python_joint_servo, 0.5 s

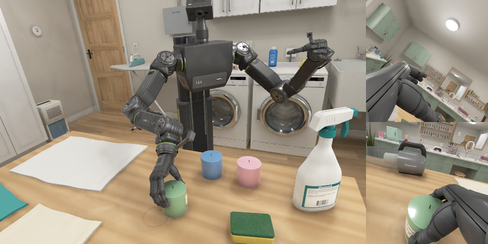R joints 46 44 -39 76 17 -60 90, 688 -395 46, 48 18 -86, 54 -83 13, 65, tips 13 -1 105, 18 76 105, 3 76 105, -11 73 102, -23 73 92. L joints 45 22 -7 98 91 -52 39, 578 104 369, -6 -100 0, -94 6 -33, 81, tips 13 10 103, 18 -89 104, 3 -89 105, -11 -90 102, -24 -88 86. Torso joints 684. Camera 1148 -503 467, -87 29 -40, 34 94 -8
right.servo_j([0.801, 0.763, -0.674, 1.333, 0.305, -1.050, 1.565])
right.gripper.move(0.065)
right.move_thumb(0.013, -0.001, 0.105)
right.move_index(0.018, 0.076, 0.105)
right.move_middle(0.003, 0.076, 0.105)
right.move_ring(-0.011, 0.073, 0.102)
right.move_little(-0.023, 0.073, 0.092)
left.servo_j([0.786, 0.381, -0.117, 1.712, 1.593, -0.913, 0.687])
left.gripper.move(0.081)
left.move_thumb(0.013, 0.010, 0.103)
left.move_index(0.018, -0.089, 0.104)
left.move_middle(0.003, -0.089, 0.105)
left.move_ring(-0.011, -0.090, 0.102)
left.move_little(-0.024, -0.088, 0.086)
torso.move(0.684)

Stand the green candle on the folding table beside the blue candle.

right.servo_j([0.804, 0.818, -0.640, 1.491, 0.339, -1.182, 1.567])
right.gripper.move(0.050)
right.move_thumb(0.015, 0.047, 0.096)
right.move_index(0.017, 0.054, 0.104)
right.move_middle(0.003, 0.064, 0.104)
right.move_ring(-0.010, 0.066, 0.102)
right.move_little(-0.023, 0.074, 0.092)
left.servo_j([0.786, 0.381, -0.117, 1.715, 1.592, -0.913, 0.690])
